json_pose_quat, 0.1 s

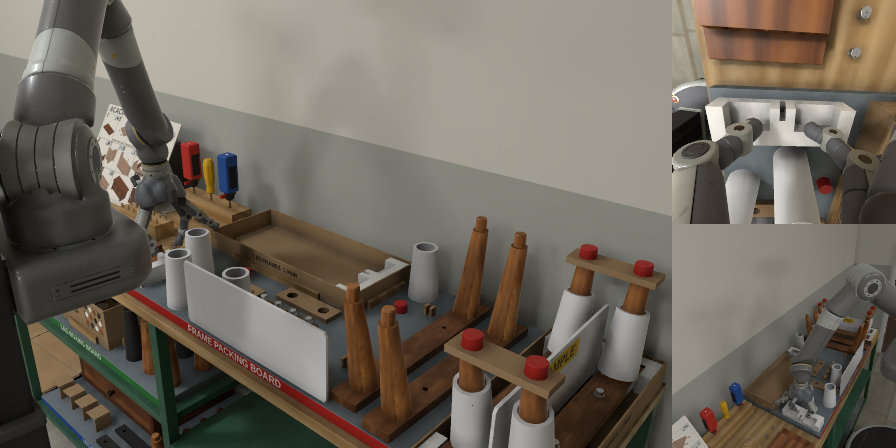R 407 404 876, 4 1 -100, 99 10 4, 49, tips 0 -38 176, 30 125 157, 0 35 178, -30 122 159. Base. Camera -206 -923 1515, 60 70 -39, 75 -66 0
{"arm": {"position": [0.407, 0.404, 0.876], "rotation": [0.012, 0.670, 0.743, 0.014], "gripper": 0.049, "thumb": [0.000, -0.038, 0.176], "index": [0.030, 0.125, 0.157], "middle": [0.000, 0.035, 0.178], "ring": [-0.030, 0.122, 0.159]}, "base": [0.000, 0.000, 0.000]}

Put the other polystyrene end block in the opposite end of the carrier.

{"arm": {"position": [0.407, 0.405, 0.860], "rotation": [0.015, 0.669, 0.743, 0.017], "gripper": 0.050, "ring": [-0.030, 0.126, 0.156]}}
